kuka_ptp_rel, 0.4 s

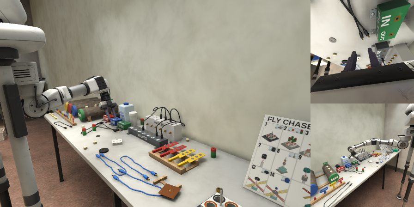R joints 3 97 -111 58 96 -106 -22, 812 154 108, -15 -50 -85, 96 -30 0, 34. Torso joints 616. Base. Camera -138 -900 504, 80 56 -22, 57 -82 -4

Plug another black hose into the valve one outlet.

PTP_REL {A1 -4.51, A2 -3.11, A3 -0.91, A4 -6.72, A5 -2.30, A6 0.34, A7 -3.18}
